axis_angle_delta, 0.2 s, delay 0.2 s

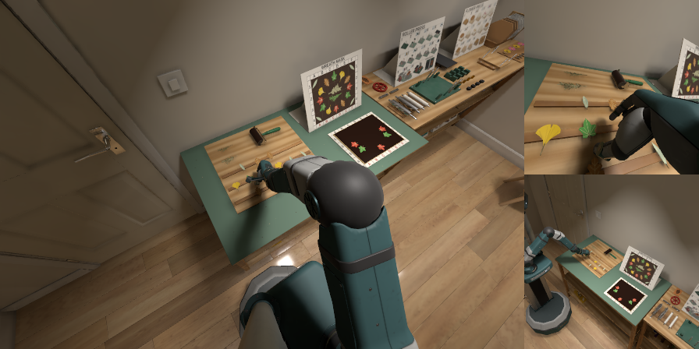R 176 590 59, -27 23 -93, 64 77 0, 32, tips 15 14 125, 15 80 126, 7 44 74. Base. Head 58 60. Camera -26 230 788, 27 42 -87, 85 -53 0

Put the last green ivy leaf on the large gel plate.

position: 0.1 0.0 0.0; rotation: 0.07 0.94 0.34 0.1; gripper: 3.3; thumb: 0.0 0.0 0.0; index: 0.1 0.0 0.0; middle: 0.0 0.0 0.0
base: -1.0 0.0 0.1
head: -0.1 0.0
